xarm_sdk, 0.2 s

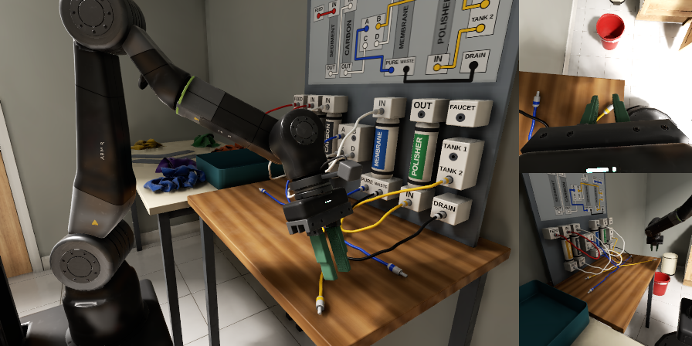R 397 -334 889, 6 -44 -90, -99 -17 2, 25. Base. Camera 90 -628 1171, 47 83 -29, 87 -50 -1
arm.set_servo_cartesian([397.0, -334.5, 888.9, 178.7, -26.0, -79.7])
arm.set_gripper_position(196)
base.move(0.0, 0.0, 0.0)

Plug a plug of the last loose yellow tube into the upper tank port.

arm.set_servo_cartesian([396.4, -333.4, 888.3, 178.9, -27.1, -88.8])
base.move(0.1, 0.0, 0.0)
